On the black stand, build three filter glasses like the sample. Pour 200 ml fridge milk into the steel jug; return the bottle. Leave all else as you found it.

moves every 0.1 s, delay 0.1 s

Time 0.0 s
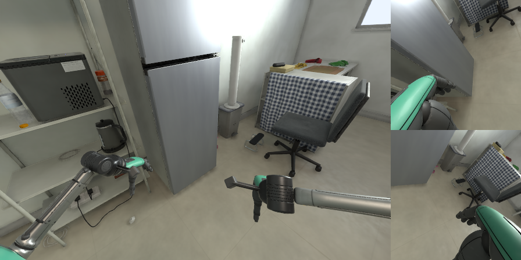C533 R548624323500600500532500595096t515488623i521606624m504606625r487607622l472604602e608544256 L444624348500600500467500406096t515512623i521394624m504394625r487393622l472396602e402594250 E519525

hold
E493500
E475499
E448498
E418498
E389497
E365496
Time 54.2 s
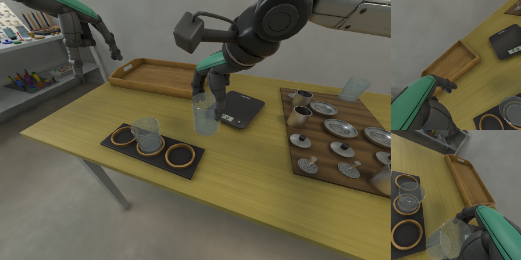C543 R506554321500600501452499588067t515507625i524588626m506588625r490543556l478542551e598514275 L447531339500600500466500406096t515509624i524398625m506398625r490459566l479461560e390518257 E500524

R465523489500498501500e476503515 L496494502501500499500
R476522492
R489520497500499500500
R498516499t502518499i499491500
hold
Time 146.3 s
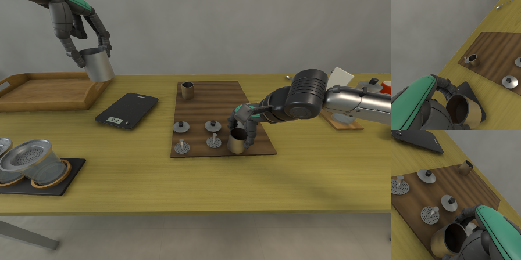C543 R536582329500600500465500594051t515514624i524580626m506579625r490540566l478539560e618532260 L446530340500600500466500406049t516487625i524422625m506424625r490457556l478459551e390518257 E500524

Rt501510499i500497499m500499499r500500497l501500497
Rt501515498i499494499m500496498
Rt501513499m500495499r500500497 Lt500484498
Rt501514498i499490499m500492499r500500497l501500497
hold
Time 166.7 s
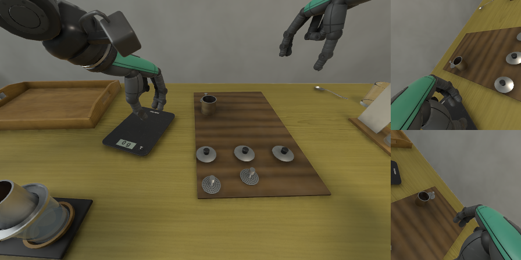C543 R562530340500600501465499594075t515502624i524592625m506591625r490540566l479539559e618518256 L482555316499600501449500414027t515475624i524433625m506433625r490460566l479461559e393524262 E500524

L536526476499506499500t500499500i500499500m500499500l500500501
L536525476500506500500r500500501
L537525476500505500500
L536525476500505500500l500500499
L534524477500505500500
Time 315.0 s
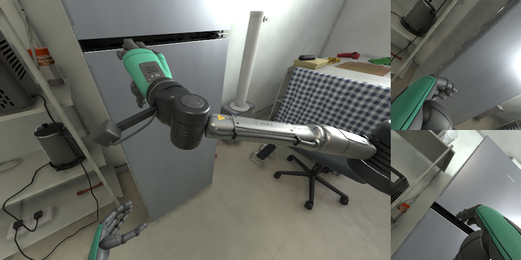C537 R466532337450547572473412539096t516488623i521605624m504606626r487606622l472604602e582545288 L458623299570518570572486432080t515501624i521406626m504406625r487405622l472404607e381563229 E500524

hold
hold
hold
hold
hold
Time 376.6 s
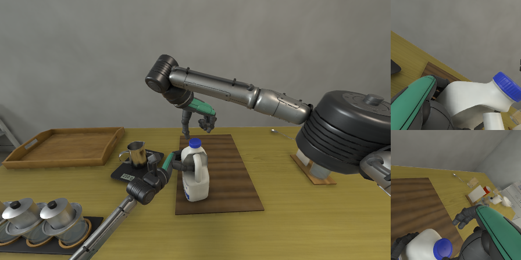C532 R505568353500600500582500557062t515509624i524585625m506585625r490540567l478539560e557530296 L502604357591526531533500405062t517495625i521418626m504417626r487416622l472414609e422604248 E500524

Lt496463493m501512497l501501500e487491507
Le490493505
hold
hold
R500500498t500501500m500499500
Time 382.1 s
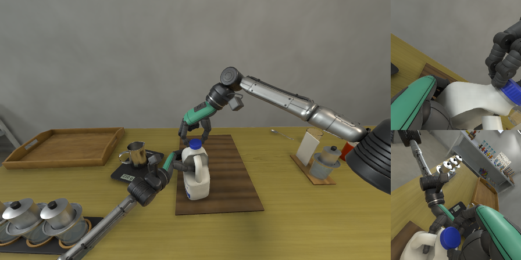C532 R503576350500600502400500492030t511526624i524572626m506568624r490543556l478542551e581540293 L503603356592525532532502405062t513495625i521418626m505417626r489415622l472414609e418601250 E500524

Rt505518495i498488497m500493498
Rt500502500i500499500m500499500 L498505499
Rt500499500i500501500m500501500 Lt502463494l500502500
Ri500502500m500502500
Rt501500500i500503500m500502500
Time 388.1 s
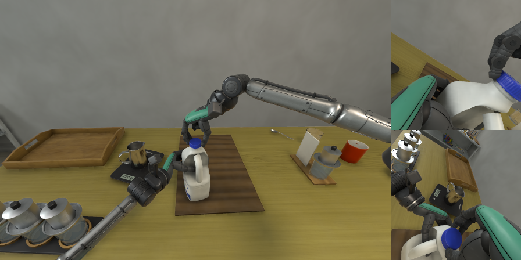C532 R503576351501600501404501528032t514524624i523572625m504569625r490543556l478542551e587538291 L503604356591526532532501405062t515494625i521418626m505417626r488416622l473415609e418601250 E500524

R499500498499456500500
R499500498499465500500 Lt503460492i499524495m500514497l500504501
R500500498499476500500
R500500498499488499500
hold
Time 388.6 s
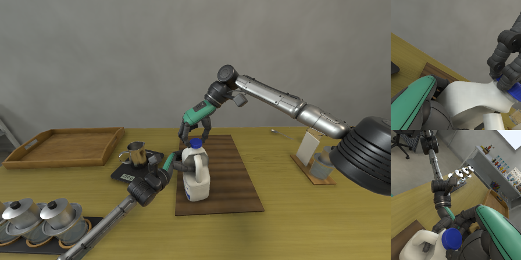C532 R503576350499600501405500469032t513524624i523572625m504569625r490543556l478542551e574540295 L503604356591526531532501405061t516495625i521419625m505418626r488416622l473416609e418601250 E500524

hold
Lt502458492i499524496m500515497r500505499l500502500
hold
R501497499
R501495499
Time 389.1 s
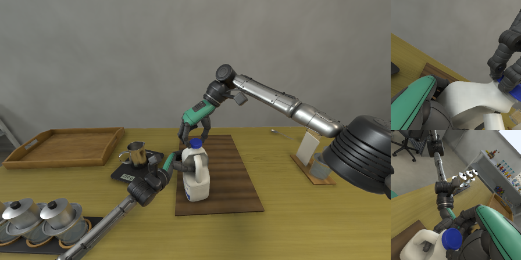C532 R503576350500600500406500466032t513524624i523571625m504569625r490543556l478542551e573540295 L503604356591526531532501405061t516495624i521419625m504418626r488417621l473416609e418601250 E500524

R501495499 Ll500503501
hold
hold
hold
R500501498t507535487 Ll500501500
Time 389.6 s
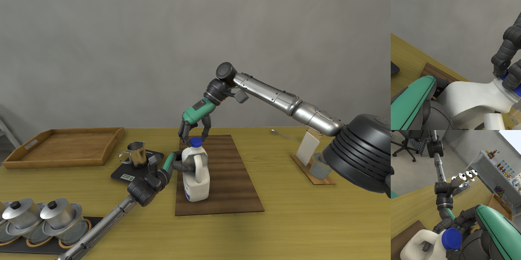C532 R503575350500600500406500466032t513524624i524572625m504569625r490543556l478542551e573540295 L503604356591526531532501405061t516495624i521419625m504418626r488417621l472417609e418601250 E500524

R500503498500500500500e502498500
hold
R501502499
hold
hold
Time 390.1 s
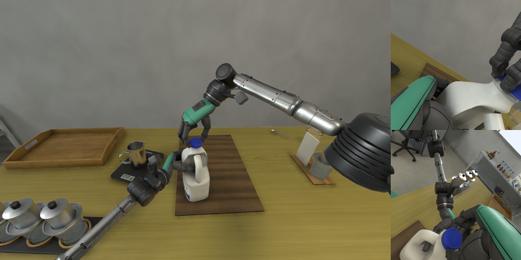C532 R503576350500600501406500466032t513523624i523571625m504569625r490543556l478542551e573539295 L503604356591526531532501405061t515495624i521419625m504418626r488417621l472416609e418601250 E500524

Rt505527492i498484496m501487496
Rt502510498i499494499m501496499
Rt500499500i500501500m500501500
Rt500499500
Rt501499500i500502500m499501500
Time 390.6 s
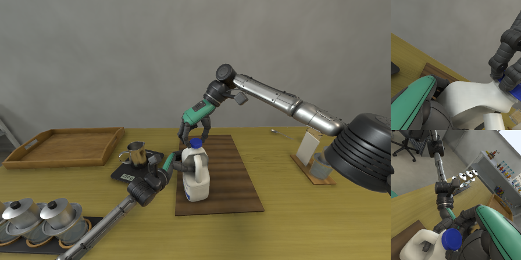C532 R503576350500600501406500466036t512521624i523572626m505571625r490543556l478542551e573539295 L503604356591526531532501405061t516495624i521419626m504418626r488417621l472416609e418601250 E500524

Rt501499500i500503500m500502500
Rt502495500i500506500m500505500r500499501l500499501
Rt503492500i500507500m501509500r500499502l500500503
R500499499t502493500i500504500m502508500r500498506l500499504
Rt501497500i500501500m502504500r500499504l501498506
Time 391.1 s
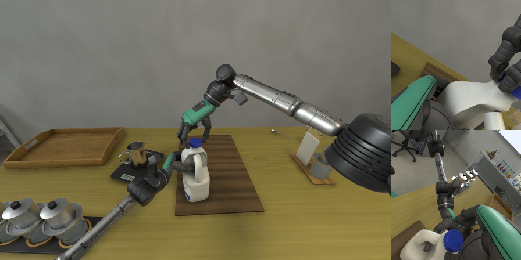C532 R503576350500600500406500466049t514515624i523579626m505578625r490542557l478542553e573539295 L503604356591526531532501405061t516495624i521419626m504418626r488417621l472416609e418601250 E500524

Rm501500500r501497504
Rt500501500r500499505l501499502
Rl500500502
hold
R500499500500501500500
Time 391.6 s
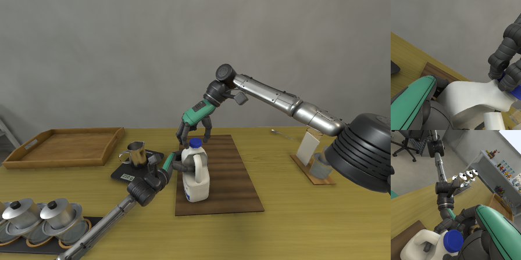C532 R503576350500600500406500466051t515514624i523579626m506579625r490540565l478540558e573539295 L503604356591526531532501405061t516495624i521419626m504418626r488417621l472416609e418601250 E500524

R500499499500508500500r500500501l501500501
R500500499500516500500
R501500499500529500500l501499501
R501500500500539500500
R500499499500544501500e534489487
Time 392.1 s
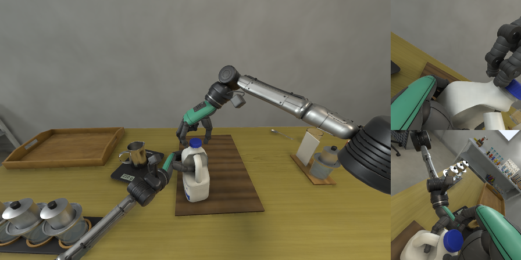C532 R503576350501600500401501490051t515514624i523579626m506579625r490540566l479539560e580540293 L503604356591526531532501405061t516495624i521419626m504418626r488417621l472416609e418601250 E500524

R499499499500545501500
R499499499500546501500
R499500499500546501500
R500499499500546501500
R500499500500546501500e491479501
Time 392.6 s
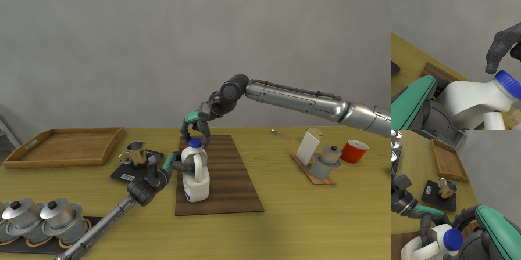C532 R503576350500600500431500572051t515514624i523579626m506579625r490540566l479539560e592530288 L503604356591526531532501405061t516495624i521419626m504418626r488417621l472416609e417601250 E500524

R499499500500546500500
R499499500500546500500
R500500500500546500500
R500500500500546500500e465491510
R500500499499546500500
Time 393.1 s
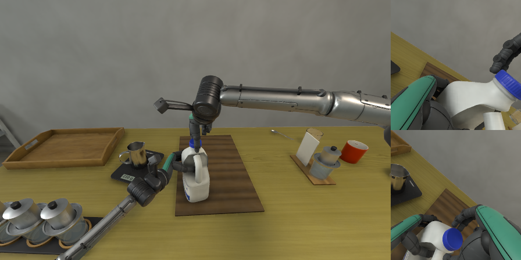C532 R503576350499600500507500600051t515514624i523579626m506579625r490540566l479539560e580523292 L503605356591526531532501405061t516495624i521419626m504418626r488417621l472416609e418601250 E500524

R500499499499544500500e459494508
R499499499499535500500
R499499499500524499500
R500501499500512499500
hold
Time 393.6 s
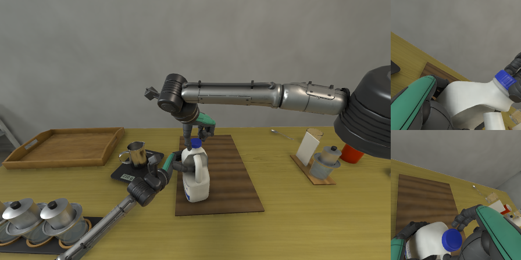C532 R503576350499600501564500577051t515514624i523579626m506579625r490540566l479539560e565522294 L503604356591526531532501405061t516495624i521419626m504418626r488417621l472416609e418601250 E500524

hold
R500499499
Rt500503500i500497500m500497500
R501499498t500508500i500491500m500491500
R502500498t500512500i500488500m500488500
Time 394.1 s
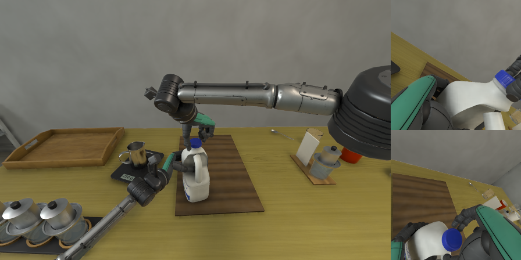C532 R503576350499600501564500577048t515515624i523578626m506578625r490540566l479539560e565522294 L503604356591526531532501405061t516495624i521419626m504418626r488417621l472416609e418601250 E500524

Rt500511500i500488500m500488500
Rt500506501i500500499m500494500
Rt501506499i499495499m500497499l500500499
Rt502521494i498488496m500491495r500501498l500500498
R500500499t504534488i498480495m500484493r500500497l501500497
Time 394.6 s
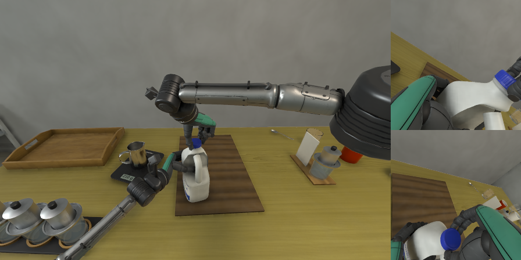C532 R504576350499600501564500577035t515521625i524572626m506569626r490540566l479539560e566522294 L503604356591526531532501405061t516495624i521419626m504418626r488417621l472416609e418601250 E500524

Rt504537486i498479494m499483492
Rt504537486i498477494m499482493r500500497l501501497
R500499499500499500500i497477493r500500497
R500499499500493500500l500500498
R500500499500484500500r500500497l500500498
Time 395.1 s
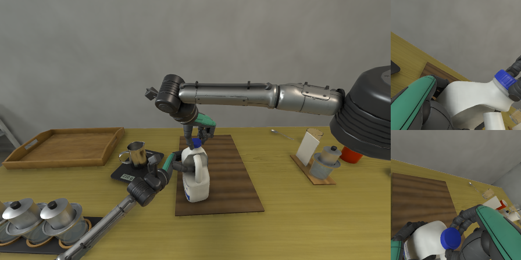C532 R504576350499600501563500578031t514523624i525571626m505567625r490540562l479540555e567522294 L503604356591526531532501405061t516495624i521419626m504418626r488417621l472416609e418601250 E500524

R500500500500471500500
R500499500500461500500t505534487i496478493m500484494r500501497l500501498e535501493
R500499499500456500500
R500499499500455500500t505532488i496478494m501485494r500501498l500501498e537504489
R499500498500454500500t505531489i497478494r500501498
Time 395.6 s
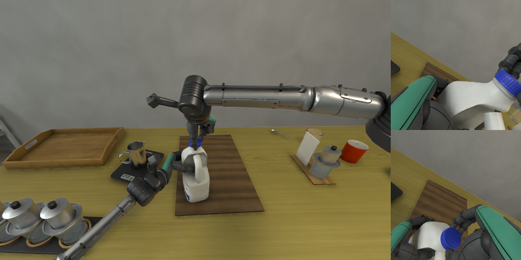C532 R504576350500600500506500600031t514524624i525572626m505568625r490541558l479540553e584523290 L503604356591526531532501405061t516495624i521419626m504418626r488417621l472416609e417601250 E500524

R499499498500454500500
R499500498500454500500r500501499l500501499
R499500498500454500500
R499500498500455500500
R499500499500455500500t506529490i496479494r499501499e498516503
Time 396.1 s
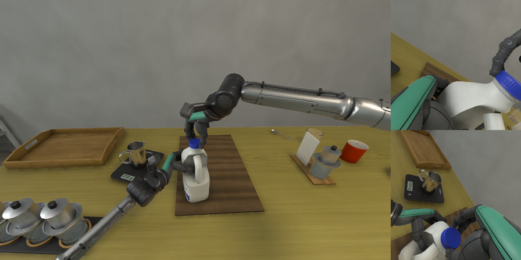C532 R504576350501600501435500576031t513524624i525572626m506569625r490542556l478541551e593530288 L503604356592526531532501405061t516496624i521419626m504419626r488417621l472416609e417601250 E500524

R499500498499454500500
R499500498499454500500
R499500498499454500500
R500500498499456499500t507530490r500501500
R500500497499465499500
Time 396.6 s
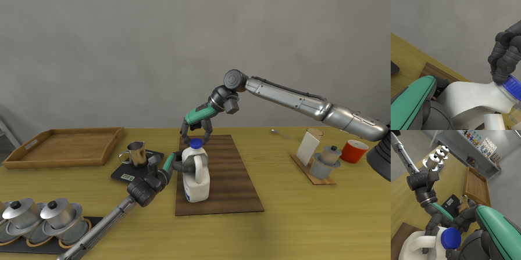C532 R504576350500600502400500504032t513524624i525572626m506569625r490542556l478542551e585538292 L503604356591526531532501405061t515496624i521420626m504419626r488417621l472416609e418601250 E500524

R500500497499476500500e476498507
R501500497499487500500
hold
hold
R501500497
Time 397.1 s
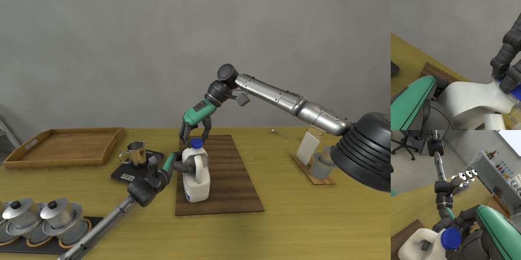C532 R503576350499600503406500466032t513523624i524571626m506568625r490543556l478542551e575539295 L503604356591526531532501405061t515496624i521420626m504419626r488417621l472416609e418601250 E500524

Rt508531489
hold
R501497498
R501495498
R501495498
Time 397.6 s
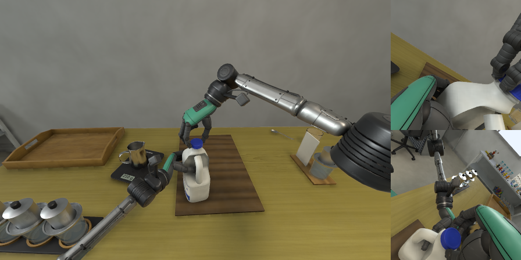C532 R503575350499600502406500466032t515523624i524571626m506568625r490543556l478542551e575538295 L503604356591526531532501405061t515496624i521420626m504419626r488417621l472416609e418601250 E500524

hold
hold
hold
R500492498500500499500
R501485497
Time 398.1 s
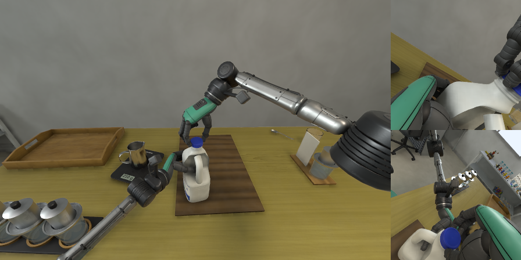C532 R503574350499600503406500466032t516523624i524572626m506567625r490543556l478542551e575537295 L503604356591526531532501405061t516496624i521419626m504419626r488417621l472416609e418601250 E500524

R506484491i497479494m499487495
R512489482500500500500t501524493i497482495m500492497 L499499501
R517493474t500522494i497483496m500493498 L498496501499500501500
R520497470t500524493i498482495m500492497e537501486 L496491502
R517499474t500529491i498481495m500490497 L495486503499499501500
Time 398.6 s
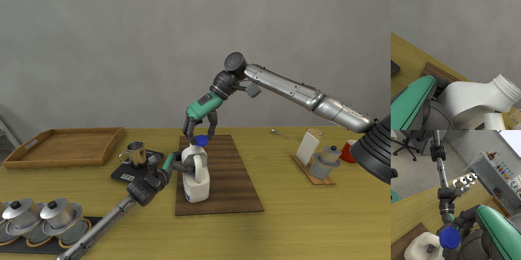C532 R508568343499600504406501466032t519522624i524572626m506566625r490543556l478542551e583537292 L502604356591527531532500405061t516496624i521419626m504419626r488417621l472417609e417601250 E500524

R512499480t500532489i498479494m500488495 L496481502
R505500489t501535487i497478493m500487494 L495476500499500499500e491492507
R501499495m500486494 L491474499498501499500e485488507
R500499498 L482482498494501498500e477483505
Rt503531489i497480494m500488495 L473492498491501497500e470478502
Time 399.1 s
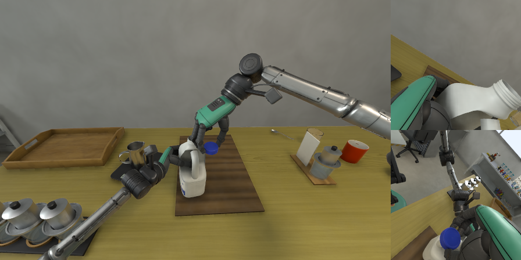C532 R513568335499600503406501466031t515523624i525571626m506567625r490543556l478542551e593537288 L499596357591528531532498405061t510495624i520420626m504418626r488416621l472414609e411596252 E500524

Rt503524493i497483496m500491497 L468498498489501497500e467474500
L466498498489501497500e468472500
Ri497484496m500492497 L467499497488501497500e470471499
L467500497488501497500e473470499
L467499498488501497500e476470498
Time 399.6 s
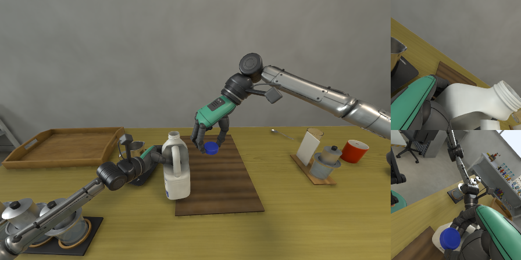C532 R513568335500600503406501466032t516522624i525571626m506567625r490543556l478542551e593537288 L482597356593528524531478407061t508495624i520420626m504418626r488415621l472414609e396582251 E500524

L467499498488501497500e480473497
L467500498488501497500e484477496
Rt502525493i497483495m500490497 L468501498488501497500e487482495
L468500498488501497500e490486495
L468500497487501497500t509458492i500524495r500505500e492490495
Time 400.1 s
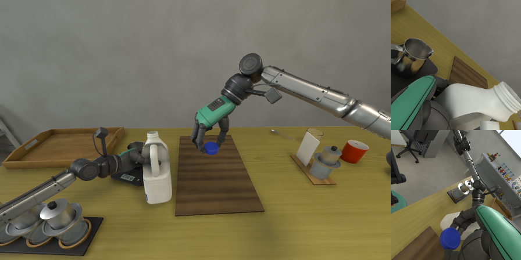C532 R513568335500600503406501466032t516522624i524571626m506567625r490543556l478542551e593537288 L466599355594528518528461412061t508495624i520420626m504418626r488415621l473413608e389573249 E500524

L468499497487501497500e494492496
L468501497487501497500e496494497
L468500498488501497500e497494499
L469500498487501497500t511457492i500525495m500517496r500505500e498494500
L477502499486501496500e501497504
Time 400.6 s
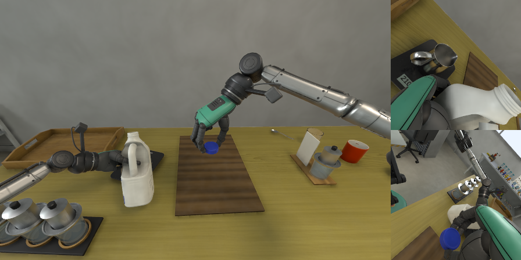C532 R513568335500600503406501466032t515522624i524571626m506567625r490543556l478542551e593537288 L447601354596526511524442422061t506495623i521420626m504417626r488414621l473412608e386569247 E500524

L487503500486500496500
L495505501485500497500
L498505502485500497500
L500505503485500497500
L500505502486500497500
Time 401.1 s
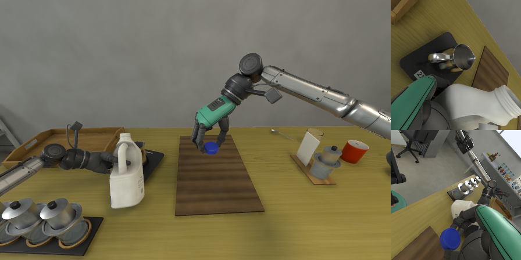C532 R513568335500600503406501466032t515522624i524571626m506567625r490543556l478542551e593537288 L442605355598521505519425437061t505495623i521420626m504417626r488413621l473411608e389570253 E500524

Rt501526492 L500504501488500498500
L500502500490500498500
L500499500493500499500
hold
L500497499496500500500
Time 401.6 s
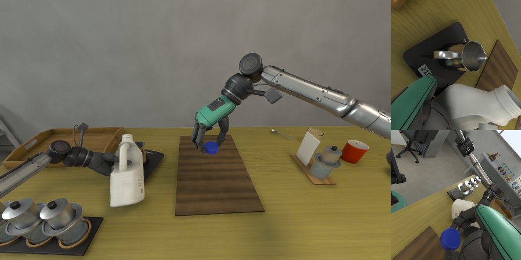C532 R513568335500600503406501466032t514522624i524571626m506567626r490543556l478542551e593537288 L442608356598519502517416448061t505495623i521420626m504417626r488413621l473411608e391571257 E500524

hold
Rt504527492
hold
hold
R501499498 L500496498
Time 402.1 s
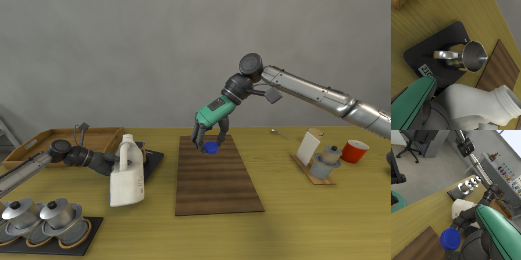C532 R513568335500600503406501466032t514522624i524571626m506567626r490543556l478542551e593537288 L442608356598519502517416449061t505495623i521420626m504417626r488413621l473411608e392571257 E500524

L500495497
R501499498
hold
R501499498
hold
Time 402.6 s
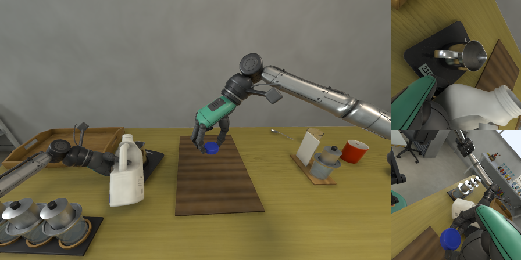C532 R513568335500600503406501466032t514522624i524571626m506567626r490543556l478542551e593537288 L442607356598519502517416449061t505495623i521420626m504417626r488413621l473411608e391570257 E500524

L500498499496500499500
L500501500495500499500
L500501501495500500500
L500500500494499500500
L501499499493499499500
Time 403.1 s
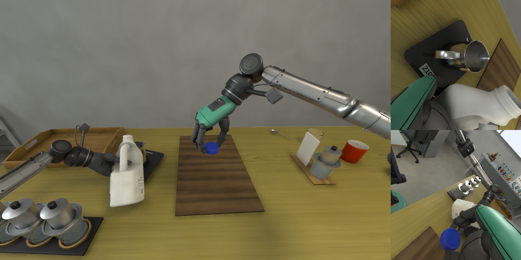C532 R514568335500600503406501466032t514522624i524571626m506567626r490543556l478542551e593537288 L441609356598518502517414451061t505495623i521420626m504417626r488413621l473411608e392571258 E500524

L502500499493500498500
L501499499494500498500
L501499499494499499500
L501499499494499499500
Rt505527492 L501498499494500499500
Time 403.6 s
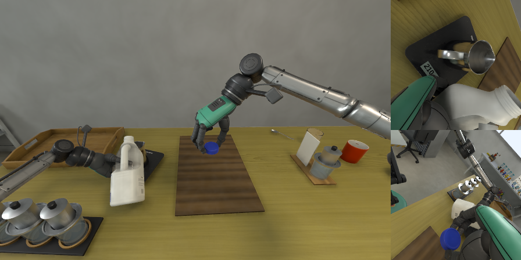C532 R514568335500600503406501466032t514522624i524571626m506567626r490543556l478542551e593537288 L442610357599516502516411458061t505494623i521420626m504417626r488413621l473411608e394571260 E500524

L501499499493500499500
L502499499493500499500t513458492l498507502
L501499499493500499500
L501499499494499499500
L501499499494499499500
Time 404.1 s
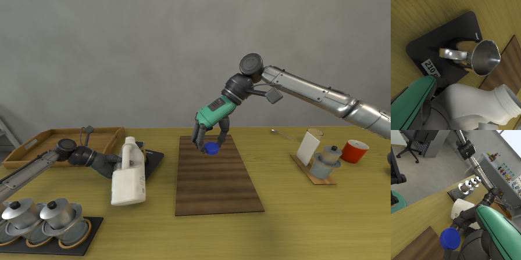C532 R514568335500600503406501466032t516522624i524571626m506567626r490543556l478542551e593537288 L442611357599515501514407465061t506494623i521420626m504417626r488413621l473411608e395571262 E500524

L502499499494500498500
L501498500494500498500
L501499499493500499500
L501499499493499499500
L502499499494499499500
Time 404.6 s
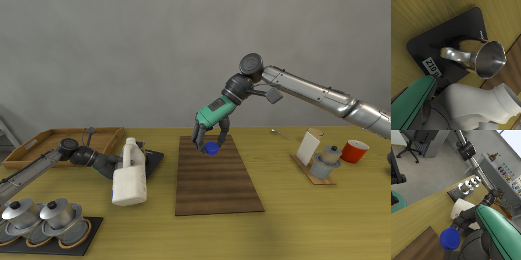C532 R514568335500600503406501466032t516522624i524571626m506567626r490543556l478542551e593537288 L443613357599513500513405472061t507494623i521419626m504417626r488413621l473411608e397572264 E500524

Rt502527492m500491496 L501499499494500499500t510458492l500506501
L501499499494500499500
L501499499494500498500
L502499499494499498500
L502499499494499499500
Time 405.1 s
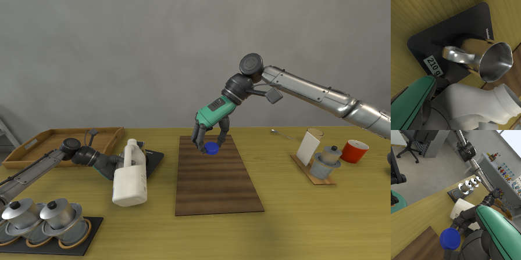C532 R514568335500600503406501466032t515522624i524571626m506567625r490543556l478542551e593537288 L443614357599511500511403478061t506494623i522419626m504417626r488413621l474411608e399572266 E500524

Rt502528491i497483495 L501499499494500499500
L501499499493500499500
L501498499494500499500
L502498499495500499500
hold
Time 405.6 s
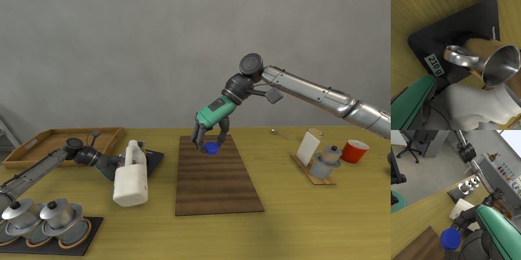C532 R514568335500600503406501466032t515522624i524571626m506567625r490543556l478542551e593537288 L444615358600510500509402485061t506494623i522419626m504417626r488413621l474411608e402572269 E500524

hold
L500496498
hold
hold
hold
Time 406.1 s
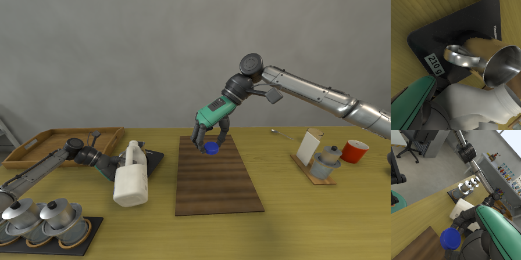C532 R514568335500600503406501466032t515522624i524571626m506567625r490543556l478542551e593537288 L444615358600509500509401486061t506494623i522419626m504417626r488413621l474411608e402572269 E500524

hold
hold
hold
hold
hold
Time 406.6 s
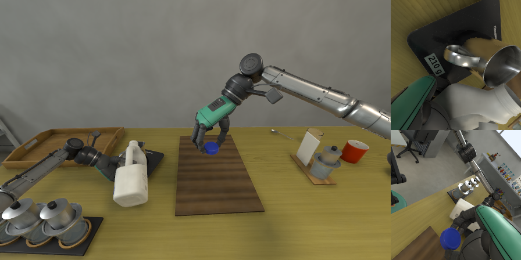C532 R514568335500600503406501466032t515522624i524571626m506567625r490543556l478542551e593537288 L444615358600509500509401486061t506494623i522419626m504417626r488413621l474411608e402572269 E500524

L500495499497500499500
hold
L501495499496500499500
L501496498
hold
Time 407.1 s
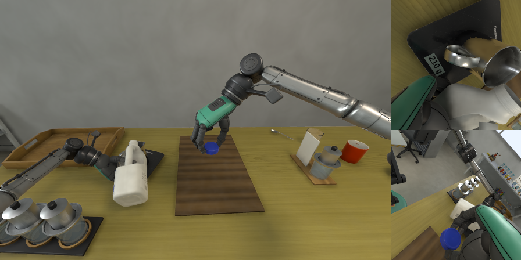C532 R514568335500600503406501466032t515522624i524571626m506567625r490543556l478542551e593537288 L444615358600508500508401488061t506494623i522419626m504417626r488413621l474411608e402572269 E500524

L501496498497500500500
hold
hold
hold
hold
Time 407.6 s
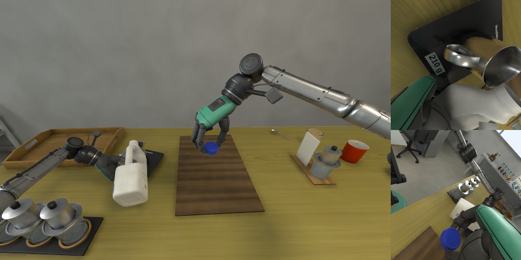C532 R514568335500600503406501466032t515522624i524571626m506567625r490543556l478542551e593537288 L444614358600509500509401488061t507494623i522419626m504417626r488413621l474411608e402572269 E500524

hold
hold
L500496498497500499500
hold
L501496498496500499500
